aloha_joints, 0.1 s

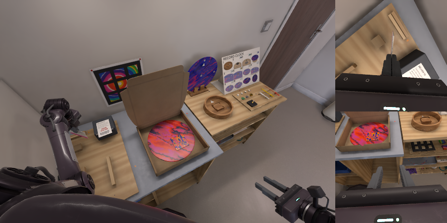R joints 3 102 -65 123 18 13 58, 367 -288 1002, 58 58 -58, 71 -71 0, 38. L joints 9 17 51 85 -20 -96 60, 371 623 954, 2 17 -98, 100 6 3, 0. Torso joints 871. Base. Head 17 49. Camera 128 23 1580, 63 20 -75, 30 -95 0
[0.164, 0.294, 0.883, 1.486, -0.342, -1.674, 1.054, 0.00, 0.046, 1.783, -1.129, 2.139, 0.314, 0.231, 1.014, 0.35, 0.871, 0.000, 0.000, 0.000, 0.301, 0.851]

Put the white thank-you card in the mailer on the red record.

[0.082, 0.177, 0.883, 1.685, -0.609, -1.685, 1.019, 0.00, 0.046, 1.783, -1.128, 2.139, 0.314, 0.232, 1.014, 0.35, 0.871, 0.000, 0.000, 0.000, 0.302, 0.851]
